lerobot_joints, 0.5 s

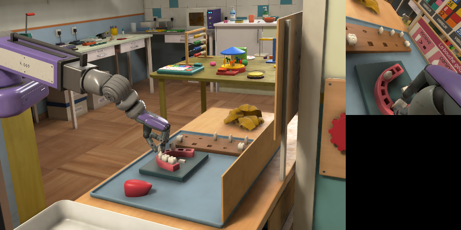R joints 26 79 54 27 -51 -48, 627 -197 73, 0 0 -100, 98 18 0, 0, tips 15 40 121, 16 61 122, 7 32 71, -8 29 64, -17 31 57. Torso joints 676. Base. Camera 786 -1348 539, -9 95 -30, 100 8 -5
{"j1.pos": 26.2, "j2.pos": 79.0, "j3.pos": 54.2, "j4.pos": 27.1, "j5.pos": -51.2, "j6.pos": -48.3, "grip.pos": 0, "thumb_x.pos": 15.3, "thumb_y.pos": 39.7, "thumb_z.pos": 121.3, "index_x.pos": 16.0, "index_y.pos": 60.6, "index_z.pos": 121.9, "middle_x.pos": 6.7, "middle_y.pos": 32.5, "middle_z.pos": 70.8, "ring_x.pos": -7.6, "ring_y.pos": 29.0, "ring_z.pos": 63.8, "little_x.pos": -17.1, "little_y.pos": 31.1, "little_z.pos": 56.6, "t1.pos": 675.9, "forward.pos": 0.0, "left.pos": 0.0, "turn_left.pos": 0.0}

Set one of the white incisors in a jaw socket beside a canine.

{"j1.pos": 26.2, "j2.pos": 78.0, "j3.pos": 56.5, "j4.pos": 27.5, "j5.pos": -50.3, "j6.pos": -48.9, "grip.pos": 0, "thumb_x.pos": 17.2, "thumb_y.pos": 53.3, "thumb_z.pos": 115.1, "index_x.pos": 18.0, "index_y.pos": 47.4, "index_z.pos": 118.1, "middle_x.pos": 6.7, "middle_y.pos": 32.2, "middle_z.pos": 71.2, "ring_x.pos": -7.9, "ring_y.pos": 28.7, "ring_z.pos": 63.0, "little_x.pos": -16.1, "little_y.pos": 31.0, "little_z.pos": 57.8, "t1.pos": 675.9, "forward.pos": 0.1, "left.pos": -0.1, "turn_left.pos": 0.0}
